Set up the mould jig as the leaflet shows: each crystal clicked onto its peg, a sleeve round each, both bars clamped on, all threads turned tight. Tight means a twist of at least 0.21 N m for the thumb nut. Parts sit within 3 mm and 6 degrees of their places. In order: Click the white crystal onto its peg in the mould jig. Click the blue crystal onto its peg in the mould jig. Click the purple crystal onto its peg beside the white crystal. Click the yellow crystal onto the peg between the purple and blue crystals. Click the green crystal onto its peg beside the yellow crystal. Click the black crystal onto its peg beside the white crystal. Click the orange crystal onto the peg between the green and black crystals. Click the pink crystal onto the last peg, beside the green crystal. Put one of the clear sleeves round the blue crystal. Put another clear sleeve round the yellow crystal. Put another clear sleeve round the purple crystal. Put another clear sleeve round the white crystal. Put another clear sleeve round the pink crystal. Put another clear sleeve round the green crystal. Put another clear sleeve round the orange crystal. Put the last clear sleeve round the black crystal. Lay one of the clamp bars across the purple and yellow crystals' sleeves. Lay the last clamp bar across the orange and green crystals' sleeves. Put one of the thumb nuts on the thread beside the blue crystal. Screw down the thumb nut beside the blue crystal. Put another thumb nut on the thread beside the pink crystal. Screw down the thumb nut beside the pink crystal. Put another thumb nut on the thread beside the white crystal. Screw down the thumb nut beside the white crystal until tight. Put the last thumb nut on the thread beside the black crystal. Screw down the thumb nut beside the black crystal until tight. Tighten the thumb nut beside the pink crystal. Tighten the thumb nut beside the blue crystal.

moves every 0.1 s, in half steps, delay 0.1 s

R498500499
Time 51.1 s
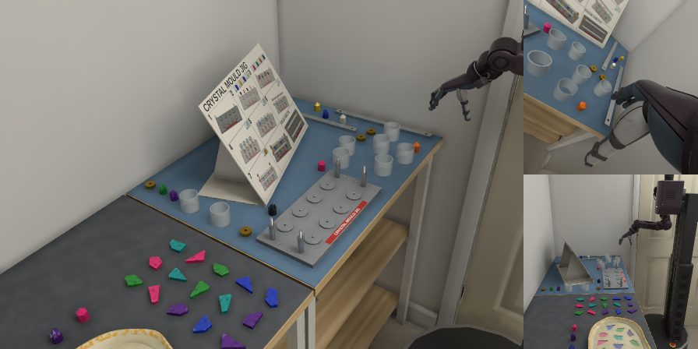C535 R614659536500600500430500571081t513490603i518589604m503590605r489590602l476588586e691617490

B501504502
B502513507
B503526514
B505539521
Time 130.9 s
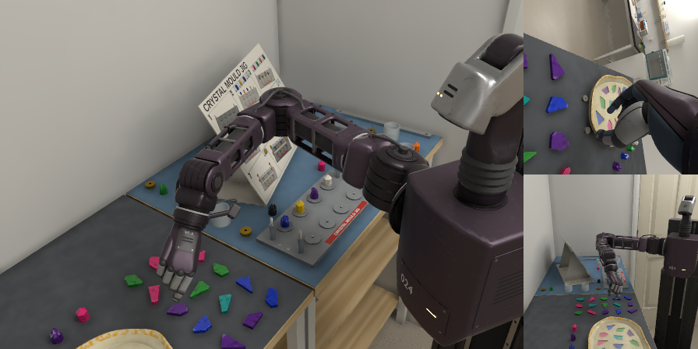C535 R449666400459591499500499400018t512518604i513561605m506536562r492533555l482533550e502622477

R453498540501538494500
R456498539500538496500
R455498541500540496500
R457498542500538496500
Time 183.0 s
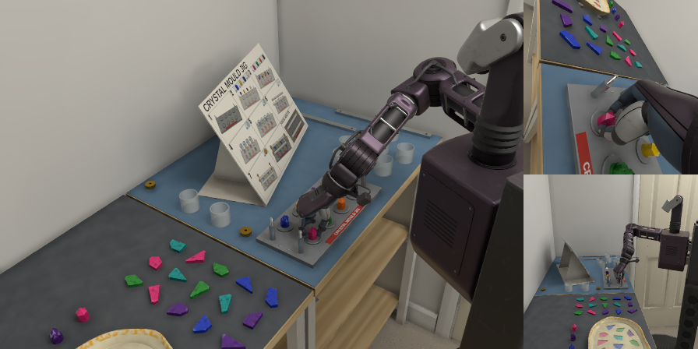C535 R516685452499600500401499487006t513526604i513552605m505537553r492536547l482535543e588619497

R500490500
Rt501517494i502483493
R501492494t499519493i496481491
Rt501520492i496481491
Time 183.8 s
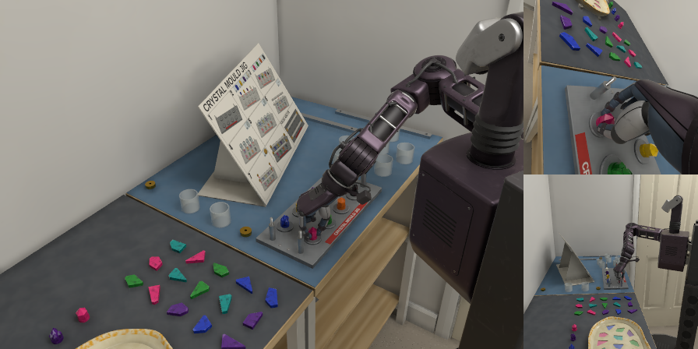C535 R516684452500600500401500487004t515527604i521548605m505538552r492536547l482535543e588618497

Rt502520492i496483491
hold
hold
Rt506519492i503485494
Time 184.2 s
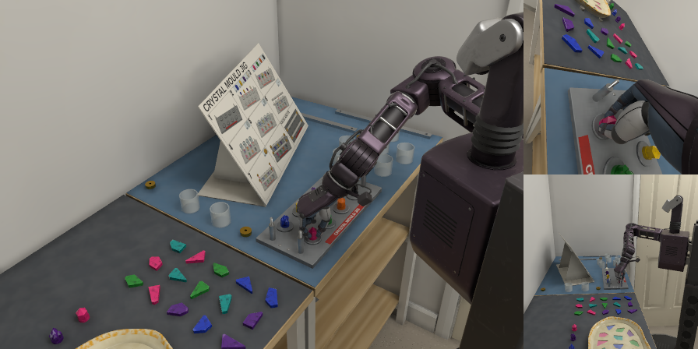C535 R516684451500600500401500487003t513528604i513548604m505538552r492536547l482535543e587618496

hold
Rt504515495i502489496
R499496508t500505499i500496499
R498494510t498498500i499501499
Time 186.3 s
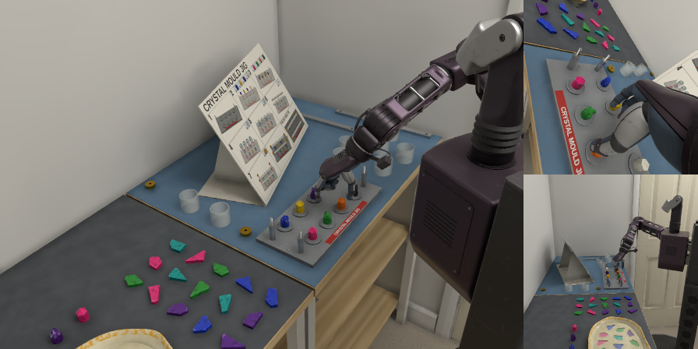C535 R532674472500600500400500501039t513504604i513574605m505537562r492533555l482533549e613608499

R571500587501518498500e592496486
R569500586501518498500e584498483
R567500585501518498500e579502481
R568498588500518500500e576504477
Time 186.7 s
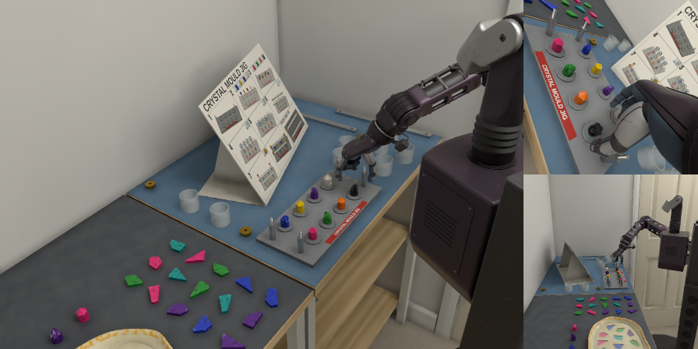C535 R547674491500600500401500514039t513504604i513574605m505537562r492533555l482533550e632608497

R569500586500518500500e565506477
R568500583501518498500
R560500575501516498500
R551500562501512498500
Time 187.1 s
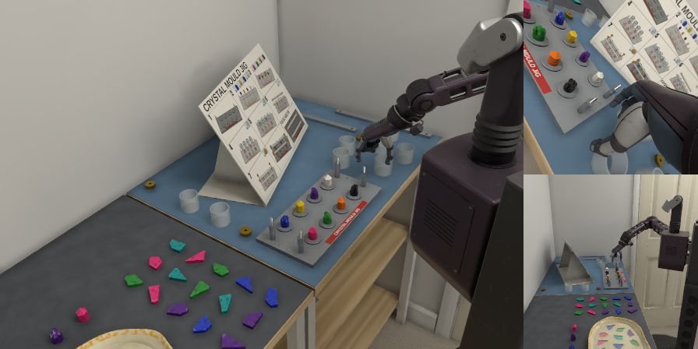C535 R561674509500600499404500526039t513504604i513574605m505537562r492533555l482533550e646609493

R537498545501508498500
R520498524501506498500
hold
hold
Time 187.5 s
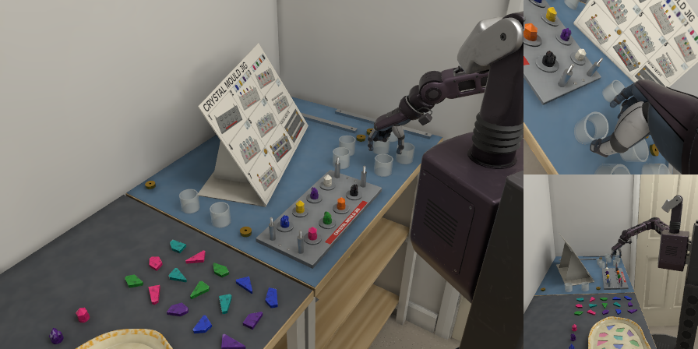C535 R570674519500600499406500533039t513504604i513574605m505537562r492533555l482533550e651612490

hold
hold
hold
R496500498
hold
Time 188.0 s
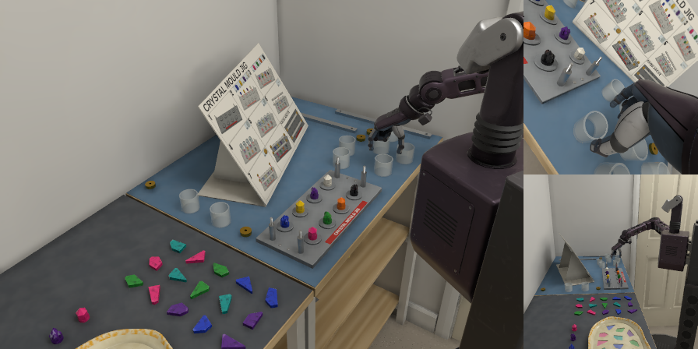C535 R570674519500600499406501533039t513504604i513574605m505537562r492533555l482533550e651611490

hold
hold
R499510497502500501500
R500520496
R502532496
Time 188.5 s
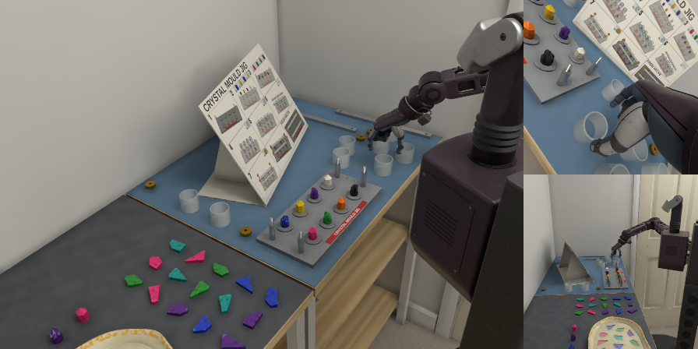C535 R569675520500600500406500533039t513504604i513574605m505537562r492533555l482533550e651612490

R500536496
R499532497
R499524497e501520503
R498512499
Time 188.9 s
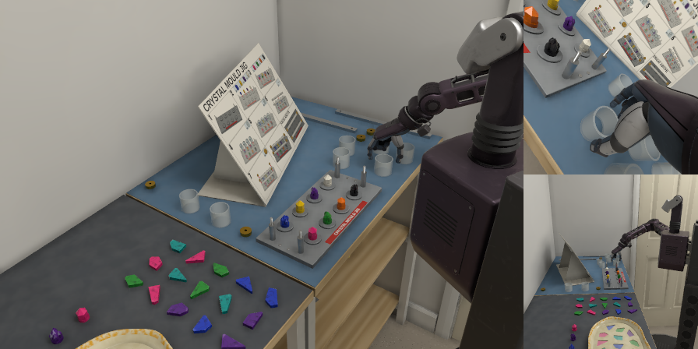C535 R569682519500600500406500533039t513504604i513574605m505537562r492533555l482533550e650615491

hold
R499500497
Rt500505500i500494500
hold
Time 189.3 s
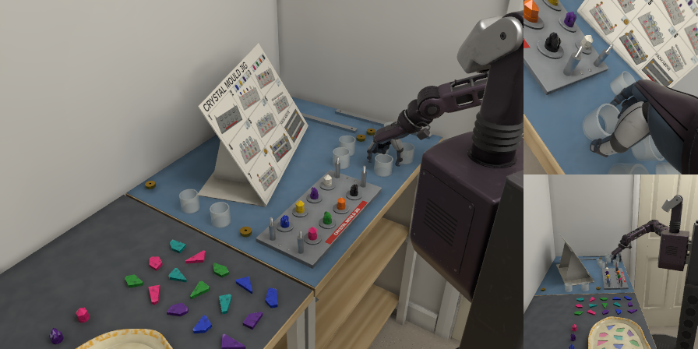C535 R570684519500600500406500533039t513504604i513574605m505537562r492533555l482533550e650617492

Rt500505500
Rt500504500i500495500
Rt500504500i500495500
Rt500504500i500495500
Rt500502500i500498500
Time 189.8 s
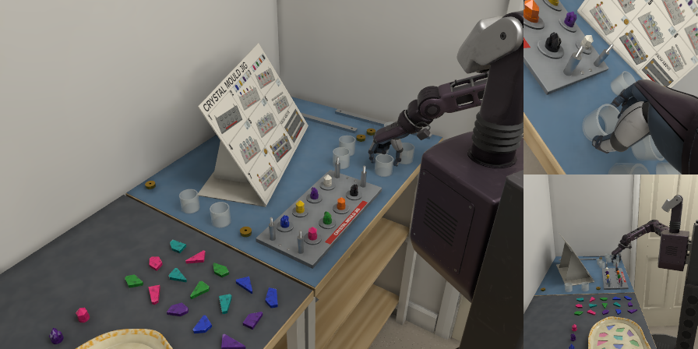C535 R570684519500600500406500533030t513510604i513567605m505537562r492533555l482533550e650617491

Rt500507500i500494500m500500499r500501499l500500499
Rt501509499i501491499m500500497r500500497l501500498
hold
Rt500510499i501490499m500500497l501500498
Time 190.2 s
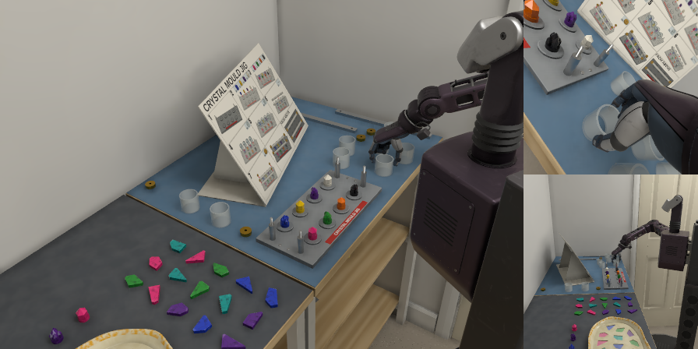C535 R570684519500600500406500533028t513511604i512566605m505537561r492534554l482533549e650617491

Rm500500497r500500498l500500498
Rr500500498l500500498
R498494499m500500497r500500498l500500498
R495468496500494500500r500500498l500500498
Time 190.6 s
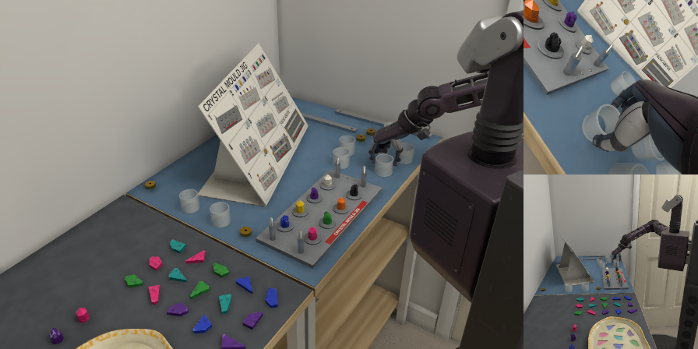C535 R570684519500600500406500533028t513511604i513566605m505537557r492533551l482533546e650617491

R491440491500488500500
R477420479500484500500m500500498r499501498l500501498
R458414466500482500500
R441426451500480500500
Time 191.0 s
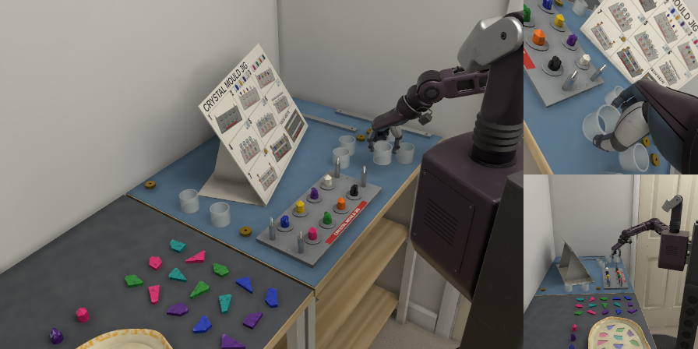C535 R566671517500600500403500525028t512511604i513566606m505537555r492534549l482533544e651613491

R428444441500480500500m500501499r500501499l500501499e450462515
R418464434500480500500e437464518
R413478430500480500500e426470519
R413490430500480500500e424478518
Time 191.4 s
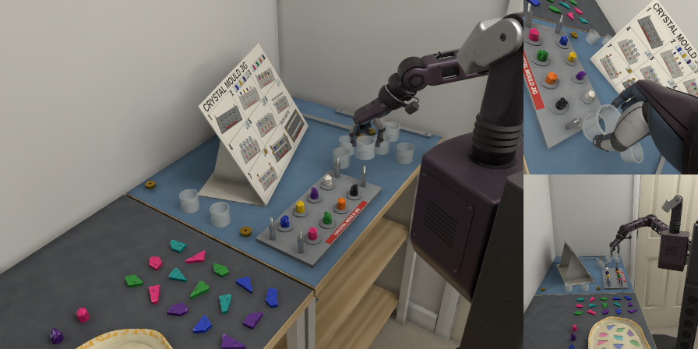C535 R551661505500600501401500511028t512511604i513566606m505538553r492535548l482535543e641605494

R416496429500482500500e418482516
R414500428500482500500e411486513
R414500428499480502500t501510499r500501499e409490507
R413500430499480502500e407492502
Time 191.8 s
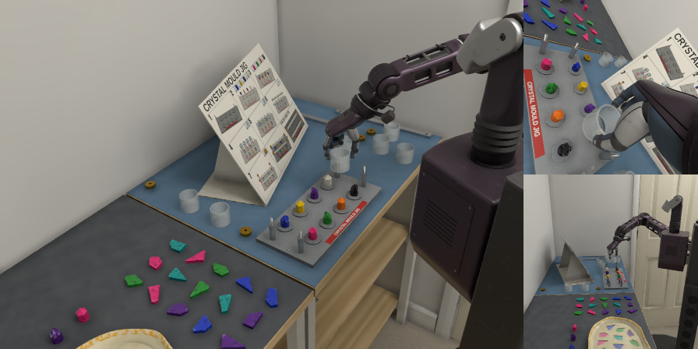C535 R533660490501600500400501497028t512511604i513566606m505538553r492535548l482535543e623601497

R414498428499480502500e405496497
R414498428500480500500e405500492
R412500427500480500500e403504487
R413500430499482502500e405506481
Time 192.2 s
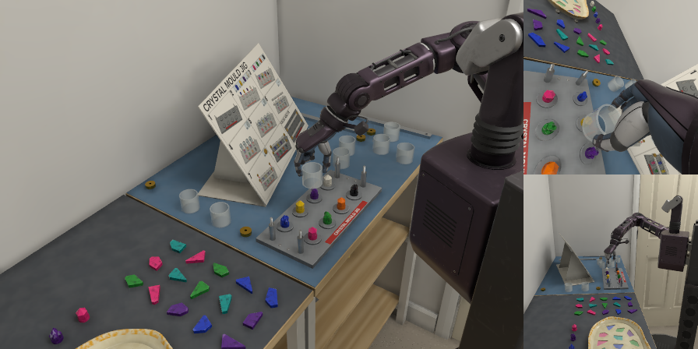C535 R515660475501600500402501482028t513511604i513566606m505538553r492536547l482535543e603600496

R420504433499482502500e411512478
R444534453500488500500
R471564476502494501500
R493572492501498503500
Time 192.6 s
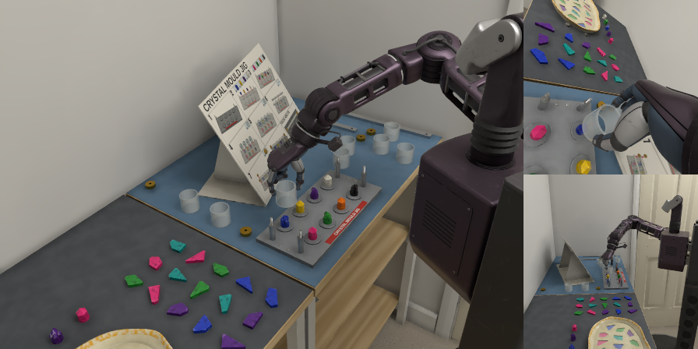C535 R501665464501600500404501472028t513511604i513566606m505538553r492536547l482535543e585603492

R501558498
R503536499
R501512498500500500500
hold
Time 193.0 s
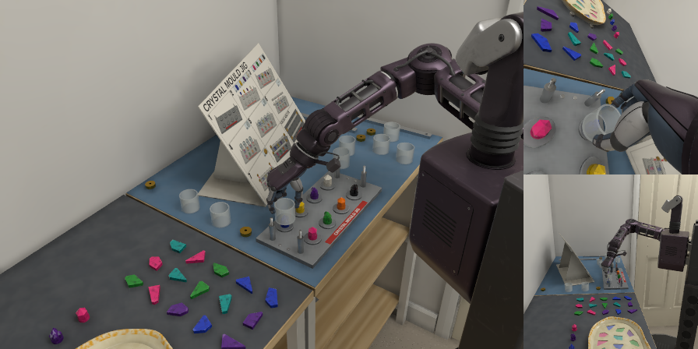C535 R501675464500600500404500472028t513511604i513566606m505538553r492536547l482535543e582609493

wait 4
R500500500
hold
R501500498
hold
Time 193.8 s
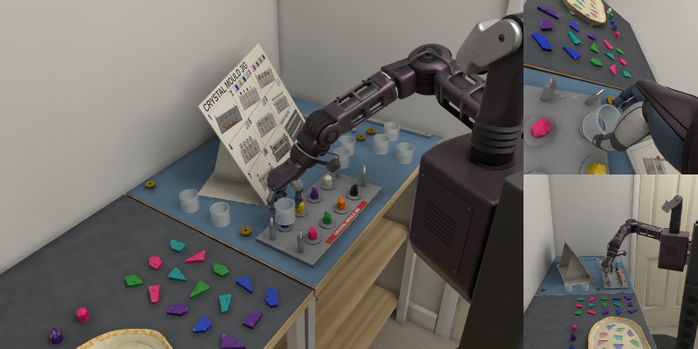C535 R501675464500600500404500472028t513511604i513566606m505538553r492536547l482535543e582610493

hold
R499510497
R497520497e493502497
R497524497e490508498
R497520497e494510499
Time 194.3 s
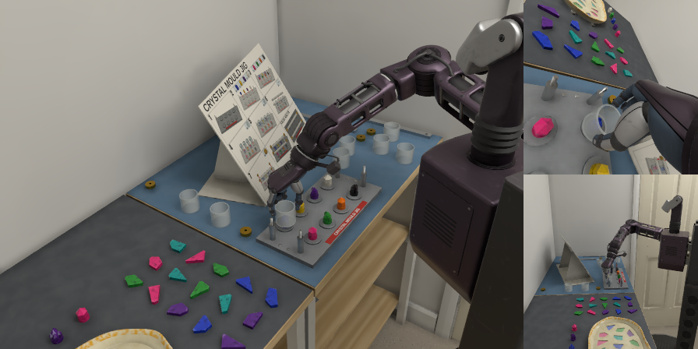C535 R501677464500600500404500472028t513511604i513566606m505538553r492536547l482535543e582610493

R499516497
R499510497
R499504497
R501502498
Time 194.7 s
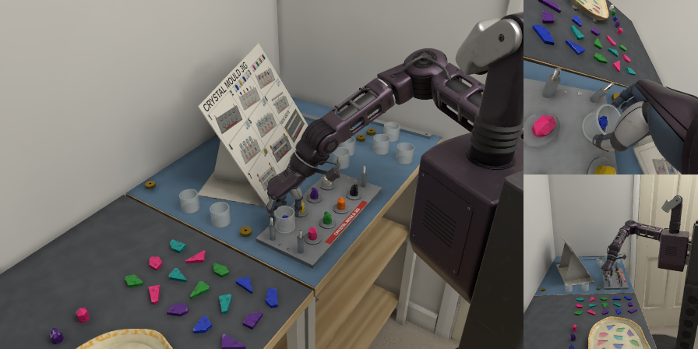C535 R501681464500600500404500471028t513511604i513566606m505538553r492536547l482535543e581612493

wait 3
Rt500505500i501495500
Rt500499500i500499500
R499500497t500498500i500502500
Rt500496500i500504500
Rt500495500i500506500m500499502r500500501l500500501
Rt500496500m500500505r500499505l500499504
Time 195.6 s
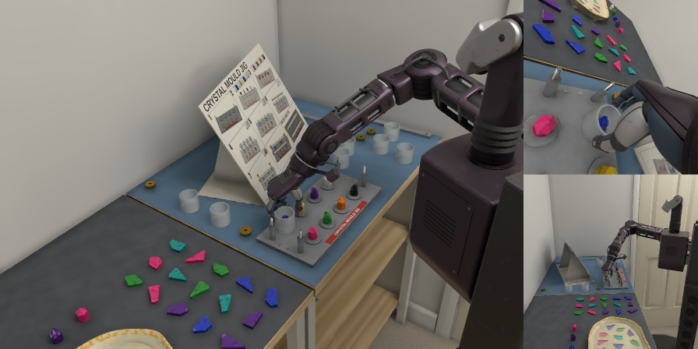C535 R501681464500600500404500472032t513509604i513568606m505538553r492536547l482535543e581612493

Rt500499500m500500505r500499504
Rm500500505
Ri500499500m500500504r500498503l501498503
R501498498i500499500m500499504l501499503
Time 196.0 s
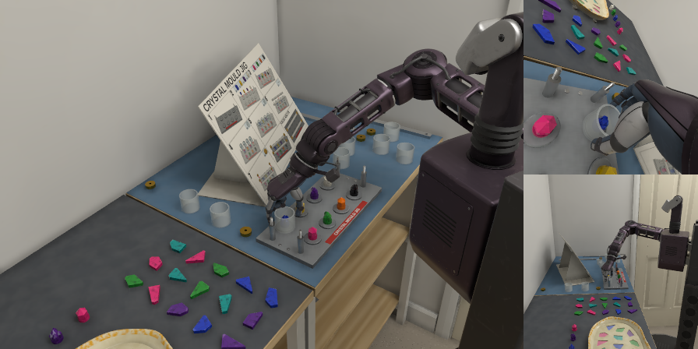C535 R501681464500600500404500472037t513506604i512573606m505537558r492535551l482534546e581612493

R502484501500502500500r500499503
R504458506500504500500
R516438523500506500500t500498500i500503500l500500501
R531436547500510500500r500501501
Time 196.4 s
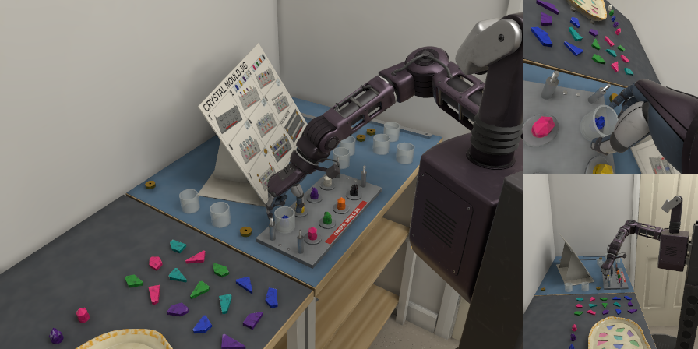C535 R501677464500600500404500473036t513506604i513572606m505536562r492533554l482533549e582610493

R546450569500510500500e569474518
R553474581500510500500
R556490589501510498500
R556498591501512498500
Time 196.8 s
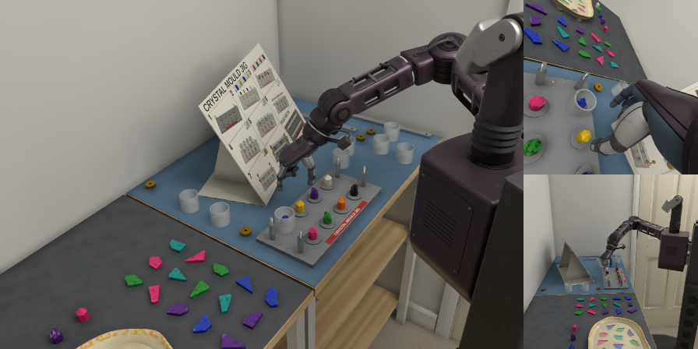C535 R510667477499600500402499480039t513504604i512575606m505536562r492534555l482532550e595605497

R556498589500512500500
R558500590500510500500
R556500589501510498500e557516506
R556500591501510498500e549512502
